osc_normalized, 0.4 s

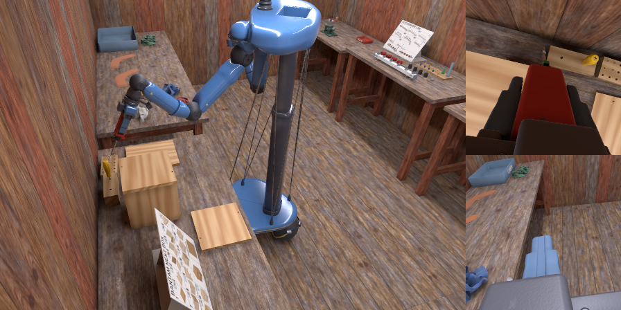R 408 -558 472, 67 -69 -27, -72 -70 0, 0. L 498 687 463, 33 33 -88, 65 -76 -4, 46. Base. Camera -375 1798 1300, 24 -77 -60, -95 -31 2

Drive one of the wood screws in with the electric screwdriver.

[0.000, 0.000, 0.000, 0.000, 0.000, 0.000, 1.00, 0.081, 0.172, 0.035, -0.295, 0.318, -0.051, 0.23, 0.000, 0.000, 0.000]
